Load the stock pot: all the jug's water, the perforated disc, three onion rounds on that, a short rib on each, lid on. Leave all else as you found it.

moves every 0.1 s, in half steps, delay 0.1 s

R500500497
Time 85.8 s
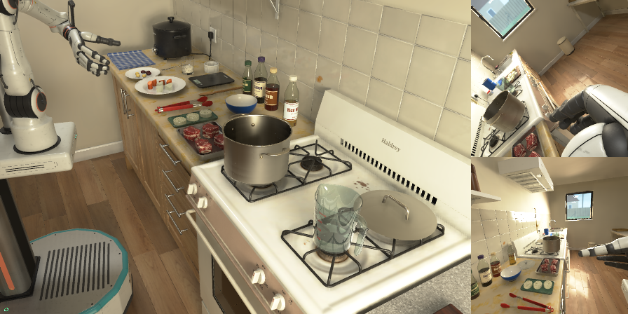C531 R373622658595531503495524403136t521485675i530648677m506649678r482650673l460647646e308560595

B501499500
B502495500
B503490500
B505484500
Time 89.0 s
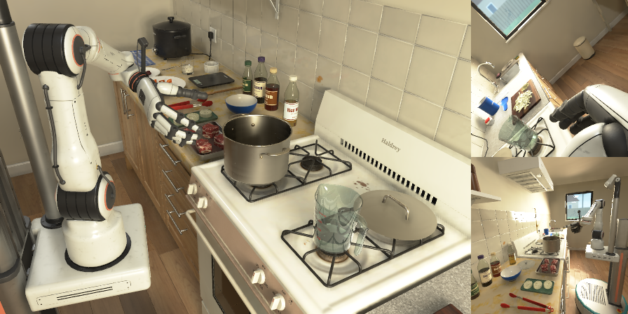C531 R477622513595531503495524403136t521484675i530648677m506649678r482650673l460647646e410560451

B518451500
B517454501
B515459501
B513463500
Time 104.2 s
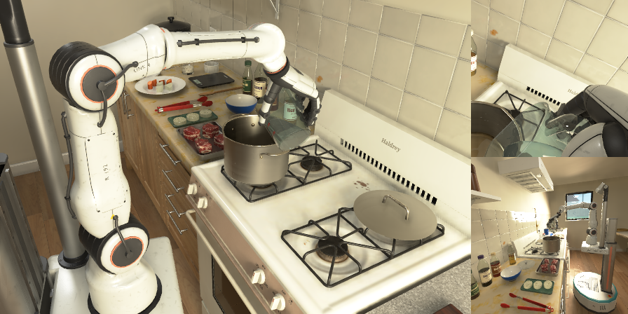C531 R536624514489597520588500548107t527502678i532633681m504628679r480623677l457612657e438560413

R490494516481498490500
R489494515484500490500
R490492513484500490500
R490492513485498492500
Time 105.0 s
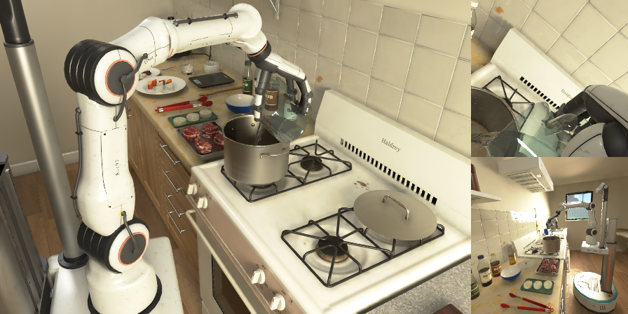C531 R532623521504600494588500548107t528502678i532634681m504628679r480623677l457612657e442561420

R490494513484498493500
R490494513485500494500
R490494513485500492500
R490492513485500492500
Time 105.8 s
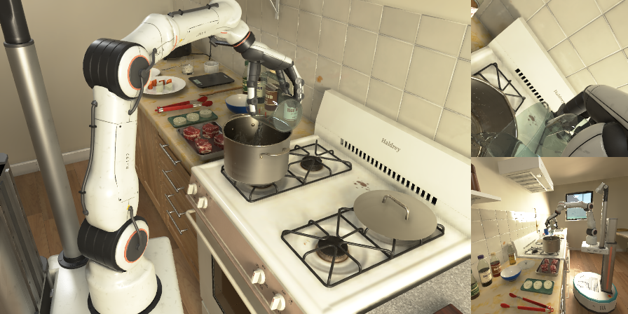C531 R529620527517594471588500548107t528502678i532634681m504628679r480623677l457612657e446563431

R488492520481500490500
R485492520480500488500
R485494520481500490500
R488494517484498493500
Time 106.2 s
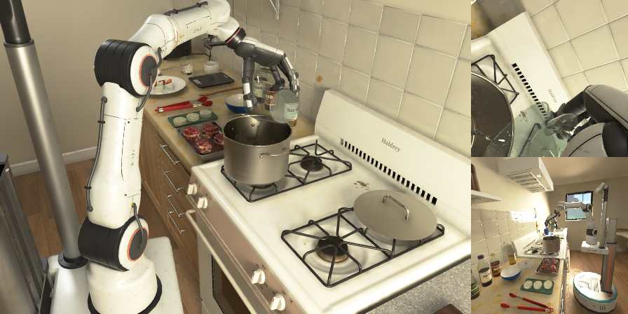C531 R527619531524587457588499548107t528502678i532634681m504628679r480623677l457612657e448565440

R492494512488498495500
R495496504492500496500
hold
hold
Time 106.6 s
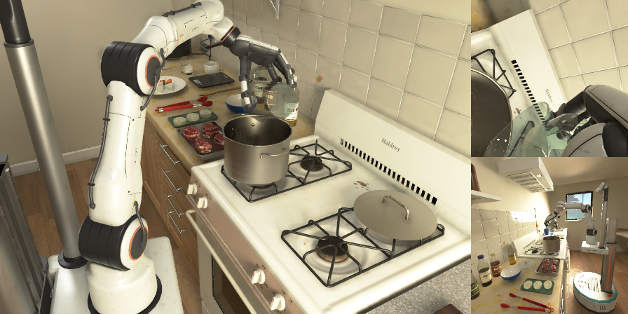C531 R525618533527583451587500548107t528502678i532634681m504628679r480623677l457612657e448568447

hold
hold
hold
hold
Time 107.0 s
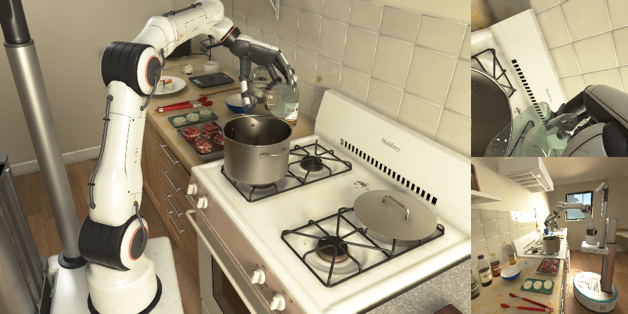C531 R525618533527583450588500548107t528502678i532634681m504628679r480623677l457612657e448568447

hold
hold
hold
hold
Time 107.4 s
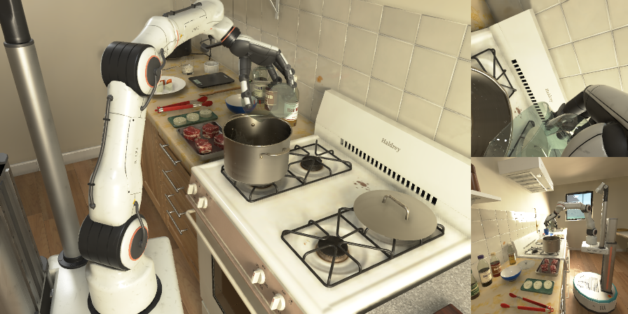C531 R525618533527583451588500548107t528502678i532634681m504628679r480623677l457612657e448568447

hold
hold
hold
hold
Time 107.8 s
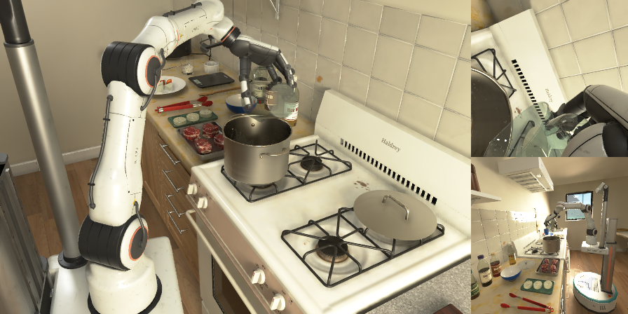C531 R525618533527583451588500548107t528502678i532634681m504628679r480623677l457612657e448568447

hold
hold
hold
hold
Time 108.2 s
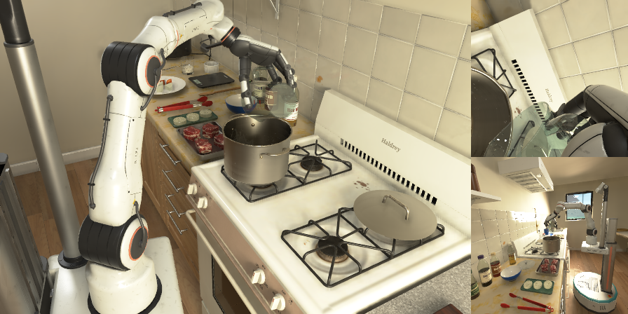C531 R525618533527583451588500548107t528502678i532634681m504628679r480623677l457612657e448568447

hold
hold
hold
hold
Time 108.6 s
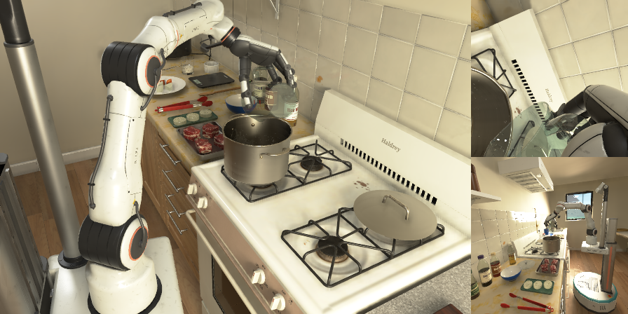C531 R525618533527583451588500548107t528502678i532634681m504628679r480623677l457612657e448568447

hold
hold
hold
hold
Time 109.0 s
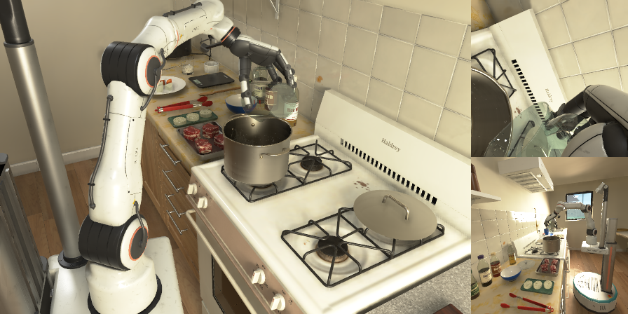C531 R525618533527583451588500548107t528502678i532634681m504628679r480623677l457612657e448568447

hold
hold
hold
hold
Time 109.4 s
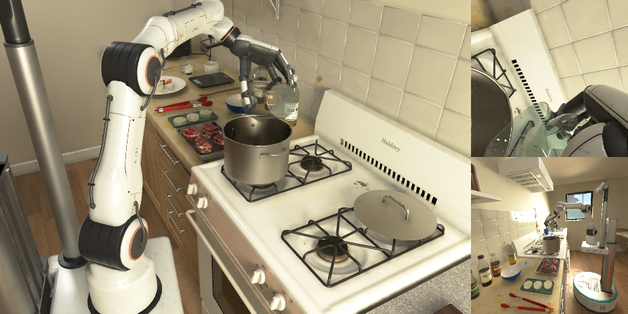C531 R525618533527583451588500548107t528502678i532634681m504628679r480623677l457612657e448568447

hold
hold
hold
R499498496503500500500
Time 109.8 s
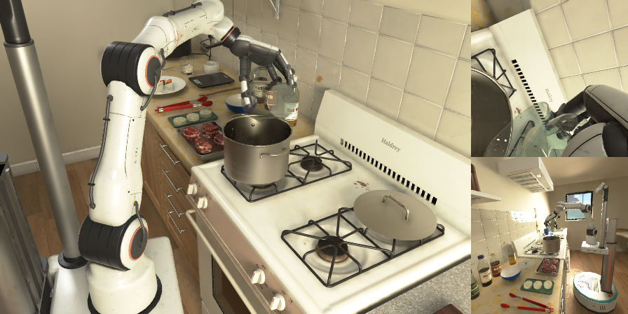C531 R525618533527583451588500548107t528502678i532634681m504628679r480623677l457612657e448568447

R504498489508500504500
R507500481514500507500
R514502473520500512500
R517506465528500515500
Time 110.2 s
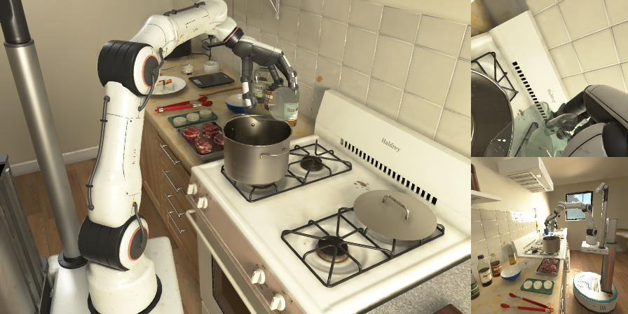C531 R526619532525586455587500549107t528502678i532634681m504628679r480623677l457612657e448566443

R521508456535500517500
R523508452541502521500
R523510452543502524500
R523510452543500524500
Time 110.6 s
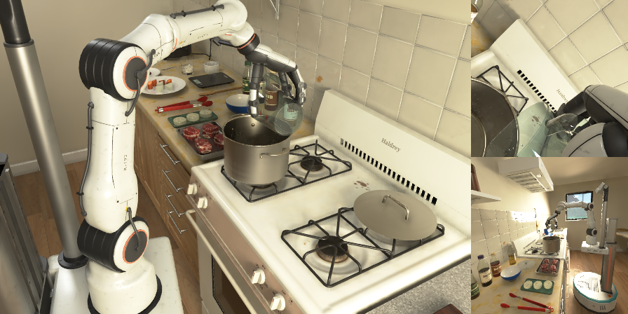C531 R531622524510598481588501548107t528502678i532634681m504628679r480623677l457612657e446562428

R524506454545500522500
R522504455544502521500
R521504456541502521500
R521504456538502520500
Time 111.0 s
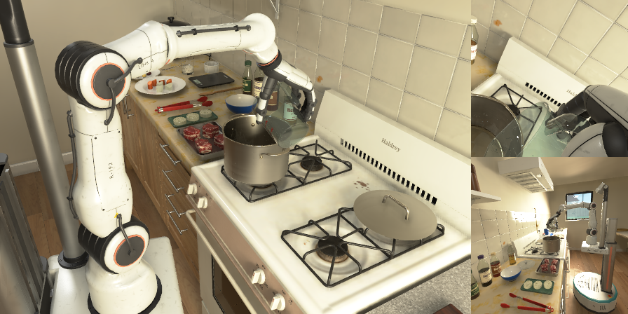C531 R534624516492599513587500549107t528502678i532634681m504628679r480623677l457612657e440560415

R524504457537502519500
R526510453537502519500
R527516449536502522500
R529524442539502522500
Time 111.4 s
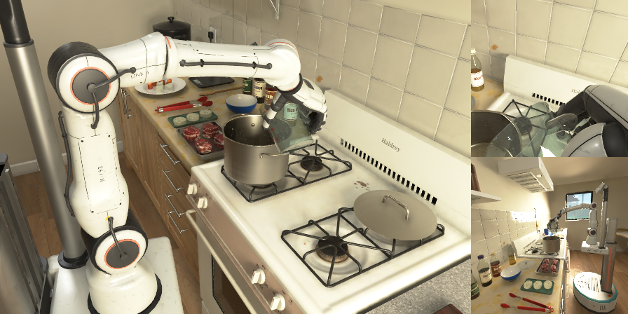C531 R539626508478589540587500549107t528502678i532634681m504628679r480623677l457612657e437560412

R534530438540502524500
R537534435540502524500
R537542435543500524500
R536550436543500524500
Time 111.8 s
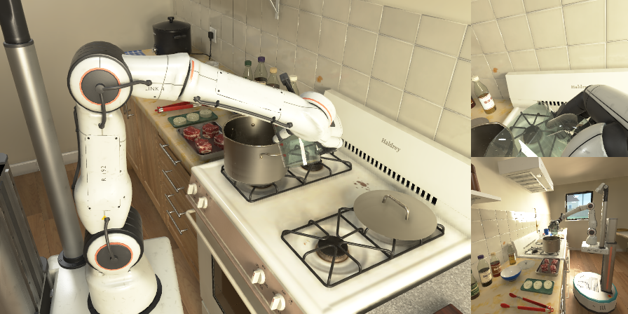C531 R546633496464568564587500549107t528502678i532634681m504628679r480623677l457612657e444560414

R534556435540502524500
R539552425535502520500
R546544412530500517500
R550534404520500512500
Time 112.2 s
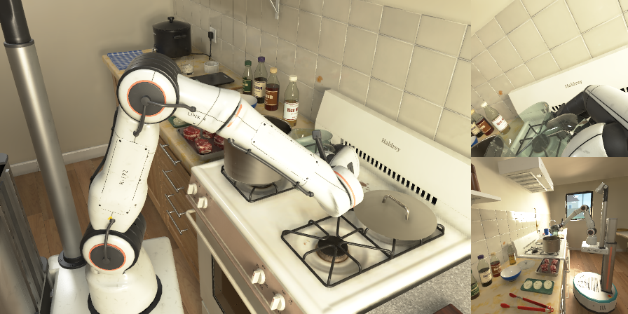C531 R554643481456540581588499548107t528502678i532634681m504628679r480623677l457612657e465565412

R550530404512500508500
R543532414509498505500
R536542428508498506500
R526554450505500506500
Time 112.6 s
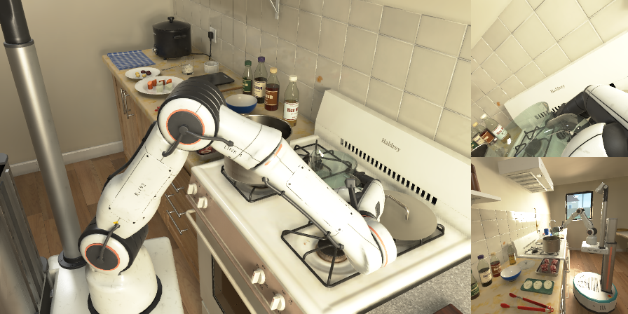C531 R564649463454529584588499548107t528502678i532634681m504628679r480623677l457612657e483573404

R516562469503500503500
R506564485
R501560494
R497548500
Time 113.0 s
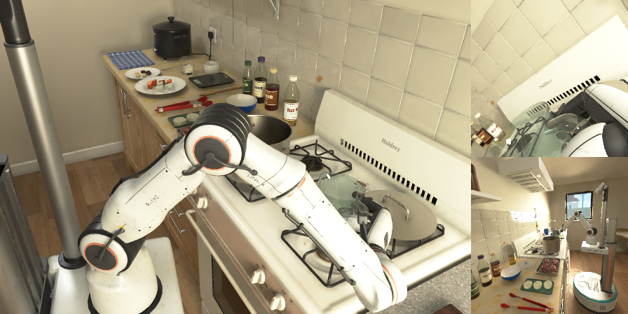C531 R568663455453525585588500548107t528502678i532634681m504628679r480623677l457612657e494582399

R498534501
R498516501
hold
hold
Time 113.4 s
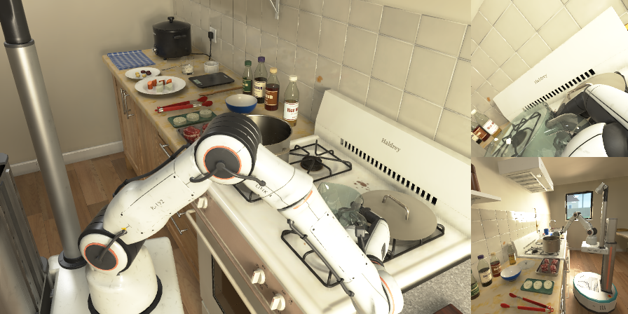C531 R568670455453525585588500548107t528502678i532634681m504628679r480623677l457612657e498586398

R497498500
hold
hold
R497498503
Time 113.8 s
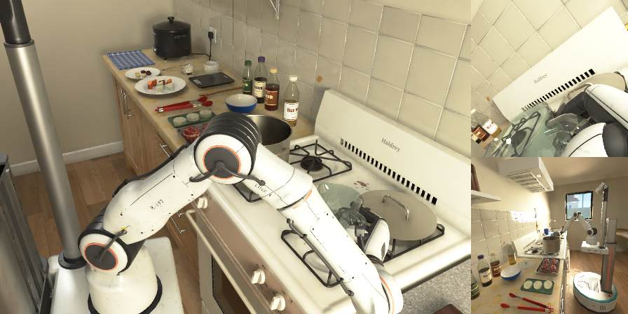C531 R568670455453525585588500548107t528502678i532634681m504628679r480623677l457612657e498586398

hold
hold
hold
hold
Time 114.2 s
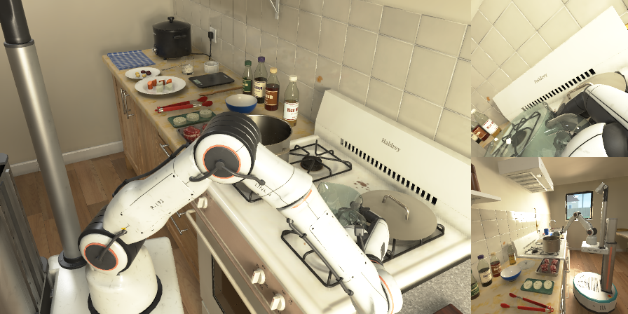C531 R568670455453526585588500548107t528502678i532634681m504628679r480623677l457612657e498586398

R497502500
R497504500
R499506498
R497498500
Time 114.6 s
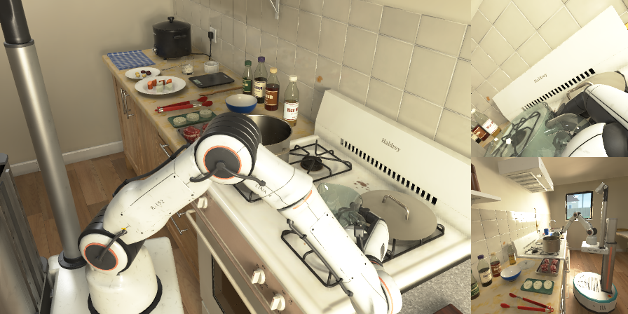C531 R568671455453525585588500548107t528502678i532634681m504628679r480623677l457612657e498586398

hold
hold
hold
hold
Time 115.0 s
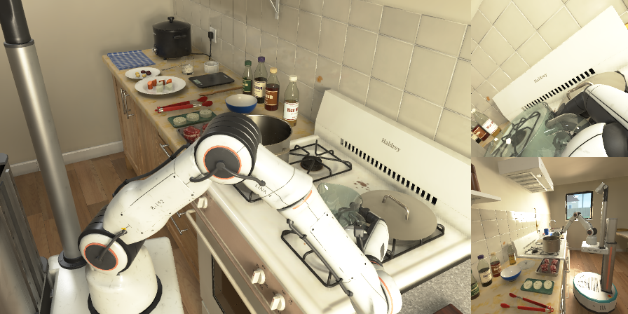C531 R568671455453525585588500548107t528502678i532634681m504628679r480623677l457612657e498586398

hold
R500498500t497513502i500496501m500505500r500506500l502508498
Rt494489499i502512497m500512500r500512499l502511498
Rm500512500r499512499l502511498
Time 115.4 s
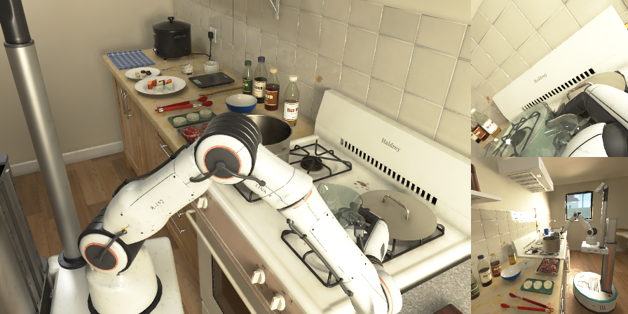C531 R568671455453526585588500548108t527501678i532634681m504628679r480624677l457614657e498586398

Rt495479494i502512496m501512499r499512498l502511497
Rt495477492i500512496m501512499r500512498l503511496
Rt496483494i498508497m501512498r501512498l502511496
R497498500502500499500i498506498m501512498r502512497l500510496
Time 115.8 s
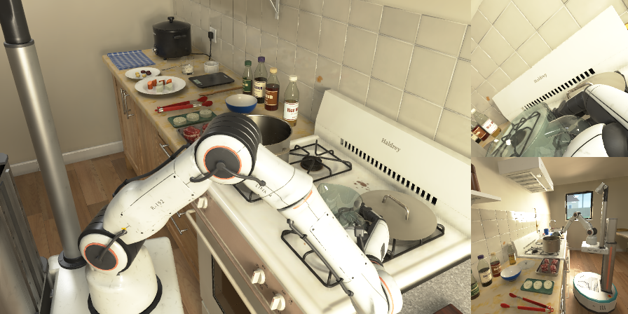C531 R568671455453526585588500548136t519476672i534648677m505648678r479643674l461632652e498586398

Ri498505498m500512497r501512497l498510496
Rt499500500m500512497r500512496l498509496
Ri500505498m500511497r500512496l497509495
Ri500505498m500508498r500512495l497509495
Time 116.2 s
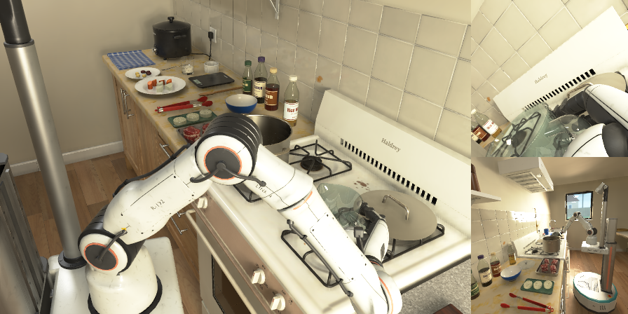C531 R568671455453525585588500548136t518473671i531654675m506663675r480659670l459644647e498586398

Ri500505498m500506499r500511495l498509495
R500498497i500505498m500504500l498507496
R509496482i500505498m500504500l498506496
R518492462i501505498m500504500l499504497
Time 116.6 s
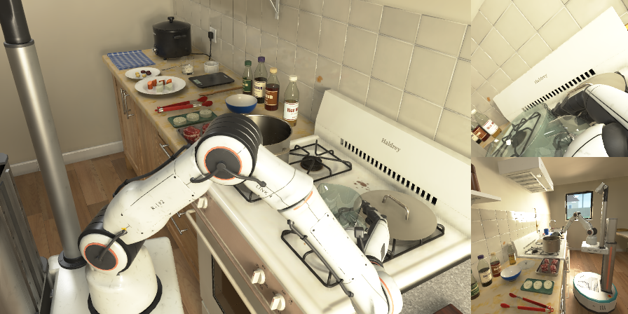C531 R568671455453525585588500548136t517473671i532660672m506671673r480671665l456655641e498586398

R528488443i501505498m500504499
R533482433499500498500i500505498r500501500
R533468428498500494500i500505497
R528448430495498488500i500505497
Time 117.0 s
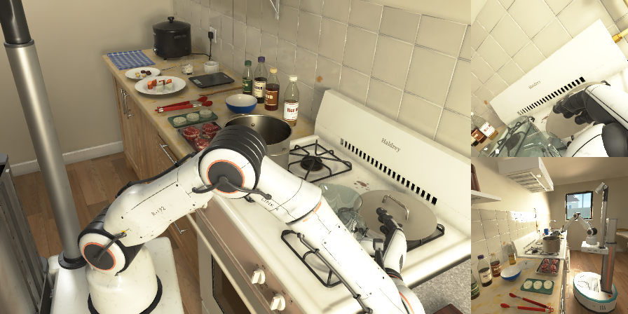C531 R575668442454526585588499548136t517473670i532666669m505676673r480672664l455659638e500590393

R509418443491496479500i500505498
R490392464486494470500
R479376484482494463500
R473378502481492461500
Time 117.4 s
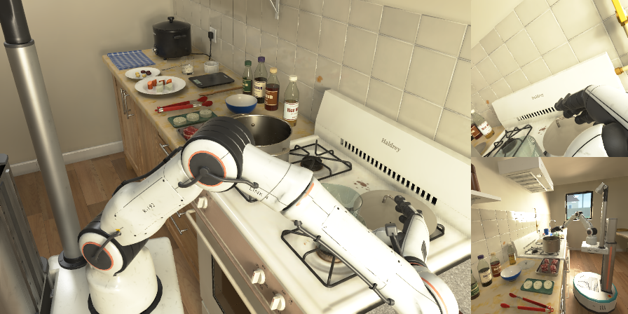C531 R577650430457541580585488551136t517473670i532671666m505676673r480673665l455659638e494584391

R473390533479492460500i500501499
R475410567478492458500
R480442600481492461500i501503498
R485466617483492464500
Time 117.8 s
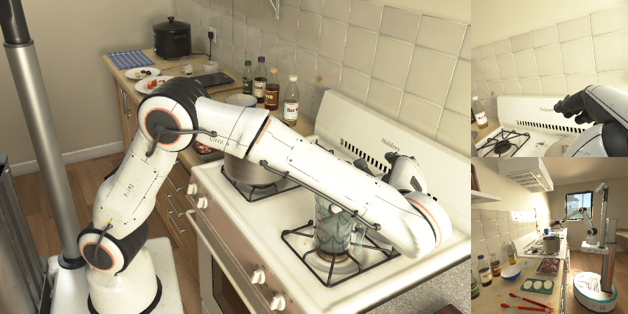C531 R572629440470565570576472559136t517472670i532668668m505676673r480673665l455659638e476571399

R487484625486492467500i501505497
R489492627487494469500i500505497
R489496627486496470500
R489496627486496470500
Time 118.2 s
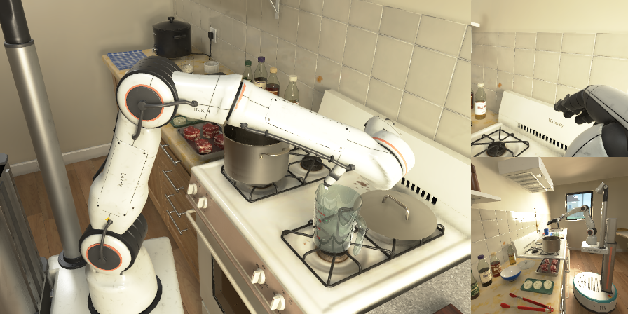C531 R571627467484579559564463567136t517473670i532671667m505676673r480673665l455659638e466565409

R490498625488496471500i500502499
R490500625488496471500
R489500627487498469500
R489498627489498468500i500499501
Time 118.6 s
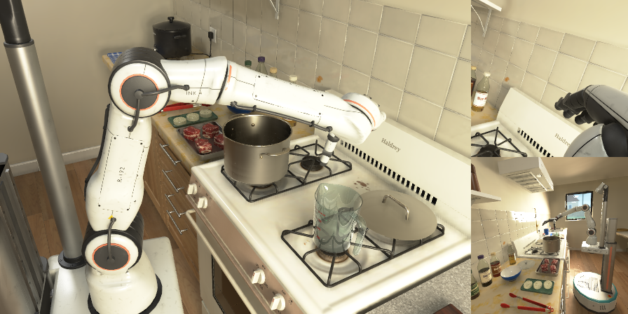C531 R571627494499587549553458574136t517473670i532673665m505676673r480673665l455659638e460563415

R489498627489496468500
R489500624487496469500
R489500624487496469500i500502499
R489498618490496469500
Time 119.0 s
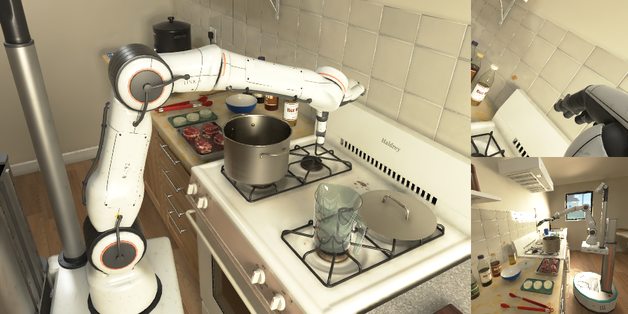C531 R570627521518590539540457581136t517473670i532670667m505676673r480673665l455659638e458563421

R491500604491496474500
R492500585493496480500i500499500
R493500560497496484500
R496500539498498488500
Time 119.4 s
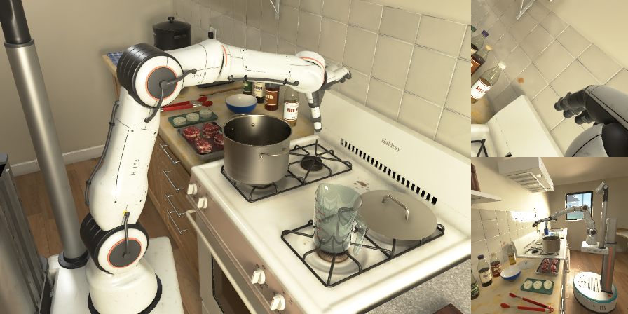C531 R569627542532589533530457585136t517473670i532671666m505676673r480673665l455659638e461565429

R497500518i500500501
R498498504i500499501
hold
Ri500501500
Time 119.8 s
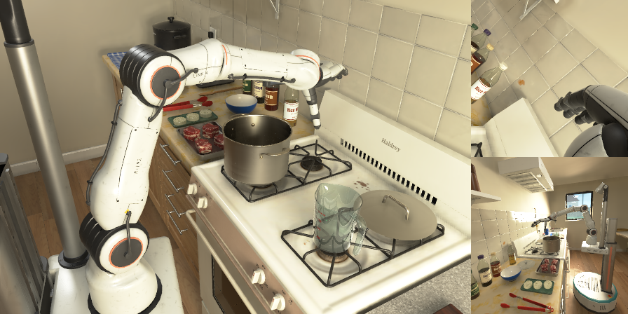C531 R569627546535588533528457586136t517473670i532670667m505676673r480673665l455659638e462566431

hold
hold
R499498496i500502499
R501498494
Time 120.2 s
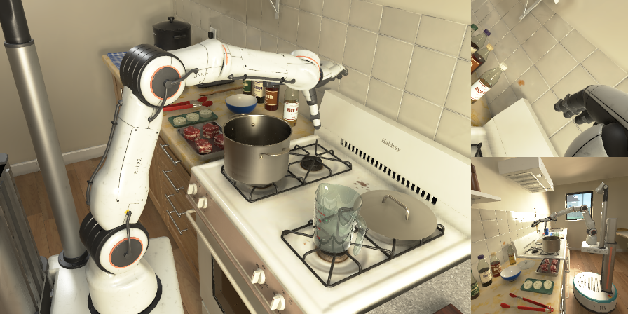C531 R569627546535588533528457586136t517473670i532670667m505676673r480673665l455659638e462566431

Ri500502499
R499496496i500499500
hold
Ri500502499
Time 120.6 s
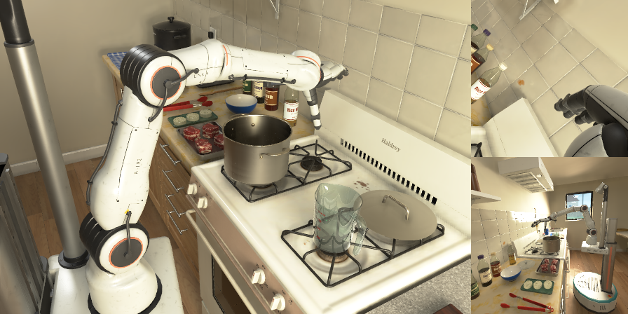C531 R569627546535588533528457586136t517473670i532669668m505676673r480673665l455659638e462566431

Ri501505497 B499502500
B497509500
Ri500503498 B495518500
Ri500504497 B492528500
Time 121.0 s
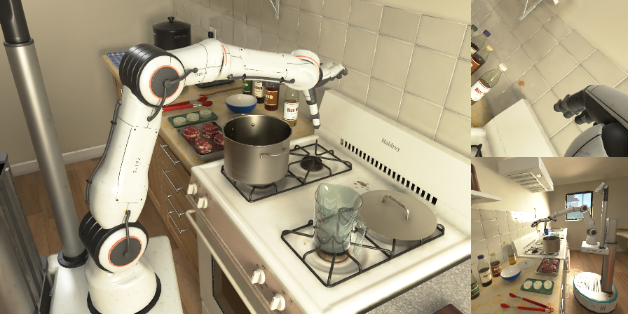C531 R568627548535588533528456586136t517473670i533669668m505676673r480673665l455659638e461566433

B489537500
B487544499
Ri500505497 B485551499
B483556500
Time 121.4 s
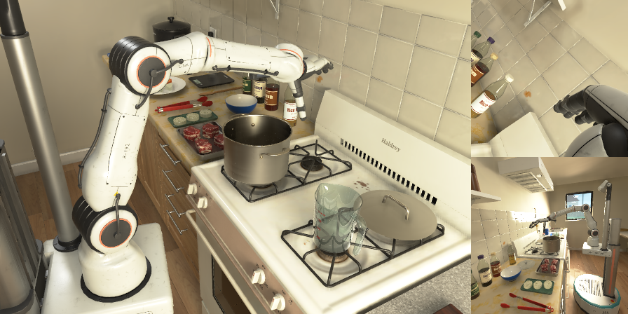C531 R559627563535588533528457586136t517473670i532668668m505676673r480673665l455659638e453566446

B482561500
B482563500
B481564499
B481564499
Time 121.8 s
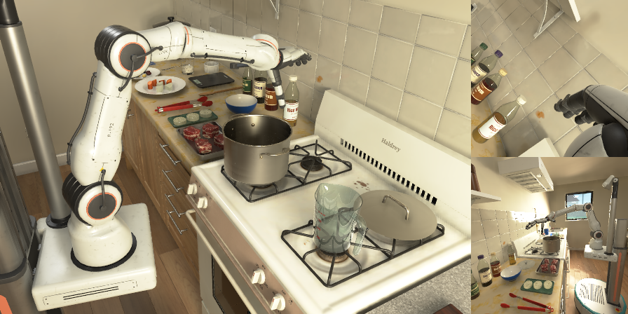C531 R544627587535588533528457586136t517473670i532670667m505676673r480673665l455659638e439566469

B481563500
B482560500
B484555499
B486550499
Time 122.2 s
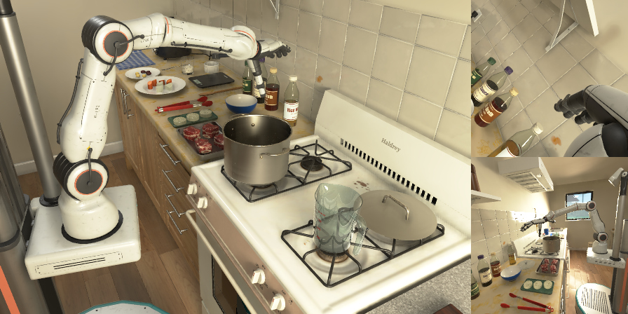C531 R529627611535588533528457586136t517473670i532670667m505676673r480673665l455659638e423566494

B488543500
B490535500
B492526500
B495517500
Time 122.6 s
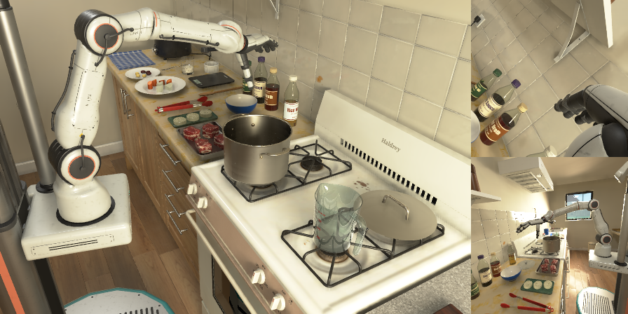C531 R520627627535588532528457586136t517473670i532670667m505676673r480673665l455659638e413566511

B497508500
hold
hold
hold
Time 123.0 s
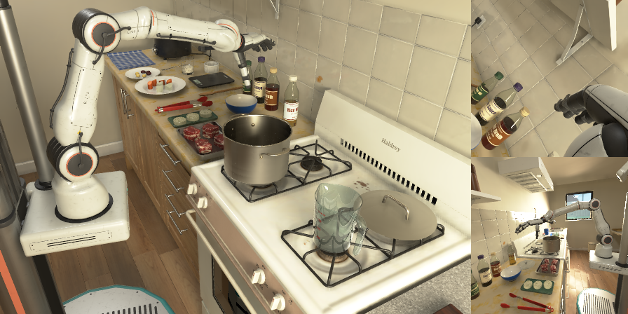C531 R519627629535588533528457586136t517473670i532670667m505676673r480673665l455659638e410566515

hold
hold
hold
hold
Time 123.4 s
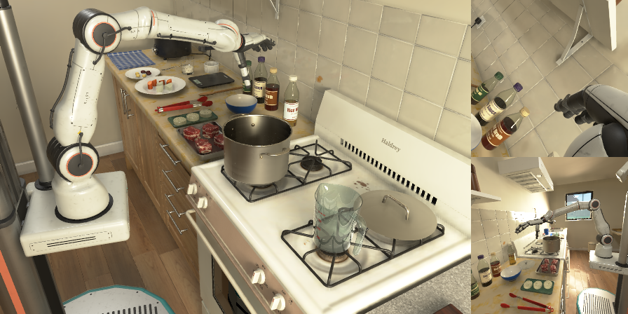C531 R518627629535588533528457586136t517473670i532670667m505676673r480673665l455659638e411566515

hold
Rt501502501i501498501m501497501r500492503
Rt502506502i501489505m502489503r500453508l503478511
Rt503509504i501483508m503480505r504398477l510430510
